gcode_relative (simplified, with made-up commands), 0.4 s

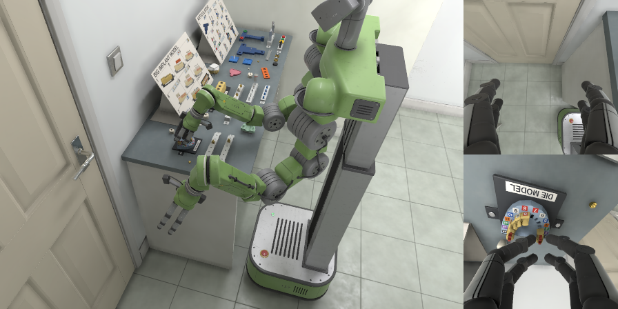R 602 26 60, 47 16 -87, -27 96 3, 15, tips 18 -15 146, 18 16 146, -18 14 146, -18 -13 147. L 443 459 180, 46 0 -89, 0 -100 0, 126, tips 18 74 147, 18 -74 147, -18 -74 147, -18 74 147. Base. Camera 134 1037 1085, 16 -68 -71, -97 -26 3

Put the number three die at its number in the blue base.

T1 G91 G1 X-0.2 Y0.9 Z6.6 A-1.6 B-0.7 C0.0 S0.9
T1 M100 (thumb) 0.0 5.6 0.0
T1 M100 (index) 0.0 -4.7 0.1
T1 M100 (middle) 0.0 -4.0 0.1
T1 M100 (ring) 0.0 2.6 -0.7
